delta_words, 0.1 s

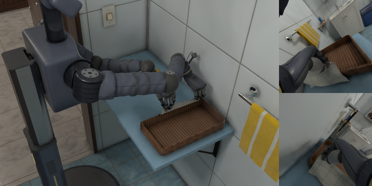R 314 1043 1210, 21 98 0, 68 -14 -72, 0, tips 14 38 126, 21 52 126, 4 52 126, -12 47 121, -27 49 109. L 132 1041 1110, 20 96 -19, -62 27 73, 0, tips 14 -37 125, 21 -51 126, 4 -51 126, -13 -48 122, -28 -49 109. Base. Camera 1152, 0 65 76, 100 0 0

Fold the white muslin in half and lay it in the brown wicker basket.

R right 17 down 20 near 31 tipaway 0t501511497i499494498m500497498r500500500l500500500 L right 17 down 22 near 32 tipright 1t501489497i499507497m500502499r500501499l500500500 B500500500
